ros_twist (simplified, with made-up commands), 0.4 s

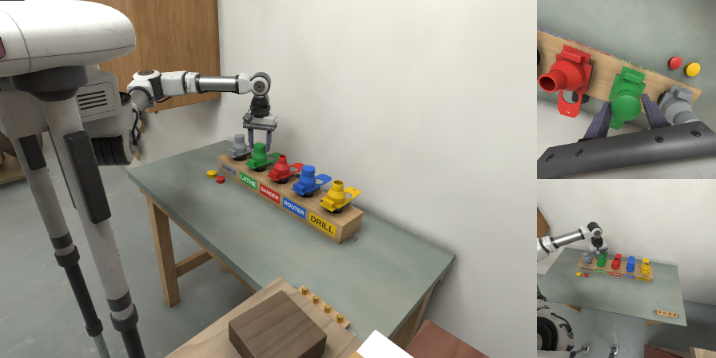R 745 -36 159, 1 0 -100, -44 90 0, 51. Base. Camera -78 -742 640, 68 54 -49, 64 -77 3

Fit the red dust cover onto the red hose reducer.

twist: {linear: {x: -0.006, y: 0.009, z: 0.062}, angular: {x: 0.00, y: -0.01, z: 0.00}}
gripper: {position: 0.051}
cmd_vel: {linear: {x: 0.000, y: 0.000}, angular: {z: 0.000}}
